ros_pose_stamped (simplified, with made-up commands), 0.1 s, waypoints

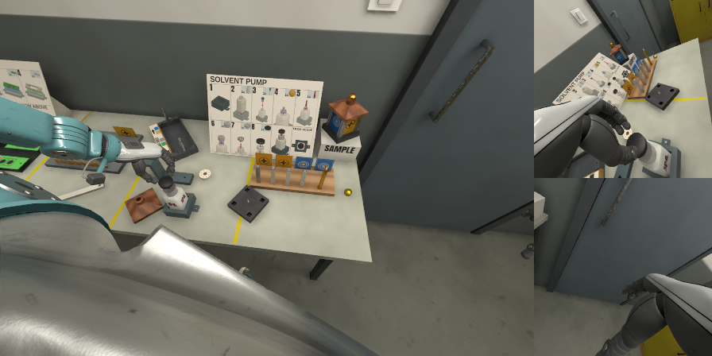R 553 -401 203, 0 0 -100, 98 -17 0, 96, tips 15 -12 123, 24 105 124, 6 106 125. L 271 472 190, 0 -5 -100, -95 31 -2, 30, tips 15 -24 125, 24 -69 126, 6 -70 125. Base. Camera 97 35 678, 51 29 -81, 49 -87 0
right_pose: {position: {x: 0.5532, y: -0.4010, z: 0.2026}, orientation: {x: -0.766, y: -0.642, z: 0.001, w: 0.000}}
right_gripper: {position: 0.0960}
right_thumb: {thumb_x: 0.0151, thumb_y: -0.0120, thumb_z: 0.1231}
right_index: {index_x: 0.0240, index_y: 0.1054, index_z: 0.1244}
right_middle: {middle_x: 0.0060, middle_y: 0.1063, middle_z: 0.1253}
left_pose: {position: {x: 0.2707, y: 0.4718, z: 0.1899}, orientation: {x: 0.586, y: -0.810, z: 0.022, w: 0.015}}
left_gripper: {position: 0.0303}
left_thumb: {thumb_x: 0.0154, thumb_y: -0.0240, thumb_z: 0.1247}
left_index: {index_x: 0.0236, index_y: -0.0686, index_z: 0.1258}
left_middle: {middle_x: 0.0063, middle_y: -0.0701, middle_z: 0.1252}
base: {forward: 0.0000, left: 0.0000, turn_left: 0.000}

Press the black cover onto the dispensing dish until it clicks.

right_pose: {position: {x: 0.5536, y: -0.4008, z: 0.2024}, orientation: {x: -0.766, y: -0.643, z: 0.002, w: 0.003}}
right_thumb: {thumb_x: 0.0150, thumb_y: -0.0120, thumb_z: 0.1231}
right_index: {index_x: 0.0236, index_y: 0.1055, index_z: 0.1243}
left_pose: {position: {x: 0.2707, y: 0.4717, z: 0.1929}, orientation: {x: 0.586, y: -0.809, z: 0.026, w: 0.020}}
left_gripper: {position: 0.0210}
left_thumb: {thumb_x: 0.0154, thumb_y: -0.0291, thumb_z: 0.1247}
left_index: {index_x: 0.0236, index_y: -0.0620, index_z: 0.1258}
left_middle: {middle_x: 0.0063, middle_y: -0.0650, middle_z: 0.1252}
base: {forward: -0.0002, left: 0.0002, turn_left: 0.000}
